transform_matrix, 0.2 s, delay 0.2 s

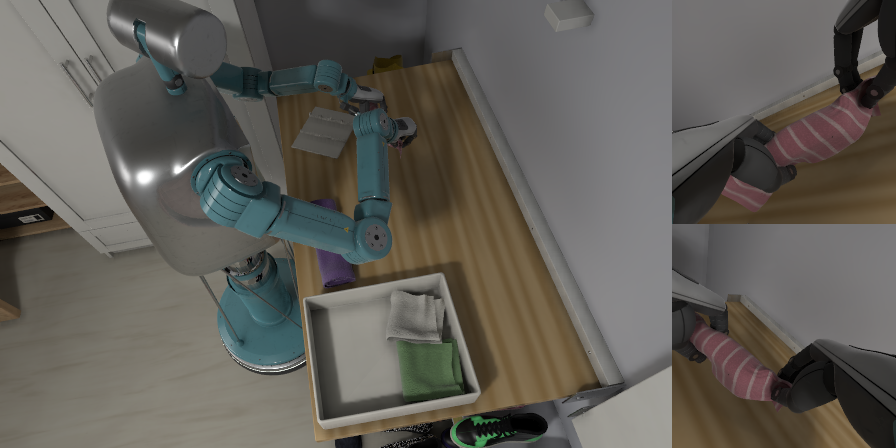R 525 -74 955, 3 24 -97, 100 -2 3, 1, tips 16 41 123, 22 56 125, 4 58 125. L 530 58 923, 2 -19 -98, -100 1 -3, 3, tips 15 -41 122, 21 -59 124, 4 -59 124. Base. Camera 49 -811 1915, 18 52 -84, 88 -47 -11
right matrix: 0.014 0.999 0.035 0.525 0.970 -0.022 0.243 -0.074 0.243 0.031 -0.970 0.955; gripper: 0.001; thumb: 0.016 0.041 0.123; index: 0.022 0.056 0.125; middle: 0.004 0.058 0.125
left matrix: -0.012 -1.000 0.024 0.530 -0.982 0.008 -0.187 0.058 0.187 -0.026 -0.982 0.923; gripper: 0.003; thumb: 0.015 -0.041 0.122; index: 0.021 -0.059 0.124; middle: 0.004 -0.059 0.124
base: 0.000 0.000 0.000

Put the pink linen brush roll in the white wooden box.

right matrix: 0.003 1.000 0.026 0.520 0.971 -0.009 0.238 -0.079 0.238 0.024 -0.971 0.955; gripper: 0.000; thumb: 0.017 0.058 0.116; index: 0.021 0.046 0.121; middle: 0.005 0.052 0.123
left matrix: 0.000 -1.000 0.026 0.523 -0.982 -0.005 -0.187 0.052 0.187 -0.025 -0.982 0.923; gripper: 0.000; thumb: 0.016 -0.049 0.119; index: 0.021 -0.052 0.122; middle: 0.004 -0.058 0.123
